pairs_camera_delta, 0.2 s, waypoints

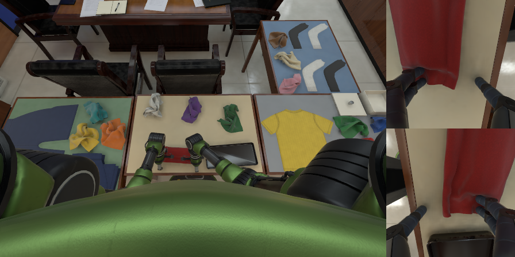R 14 212 1003, -1 34 94, -12 -93 34, 93, tips 0 -54 145, 12 55 147, -12 55 147. L -195 201 1007, 0 34 94, -10 94 -34, 93, tips 0 55 145, 12 -57 147, -12 -54 147. Base. Head 0 69. Camera 1808, 0 -36 -93

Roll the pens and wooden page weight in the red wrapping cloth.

R: position x=+1 y=+1 z=+0 rotation rx=-0.5 ry=+0.1 rz=+0.0 grip=-3 thumb thumb_x=+0 thumb_y=+0 thumb_z=+0 index index_x=+0 index_y=-1 index_z=+0 middle middle_x=+0 middle_y=-3 middle_z=+1 | L: position x=+0 y=+1 z=+1 rotation rx=-0.3 ry=+0.0 rz=+0.0 grip=-5 thumb thumb_x=+0 thumb_y=-1 thumb_z=+0 index index_x=+0 index_y=+5 index_z=+0 middle middle_x=+0 middle_y=+3 middle_z=+0 | base forward=+0 left=+0 turn_left=+0.0
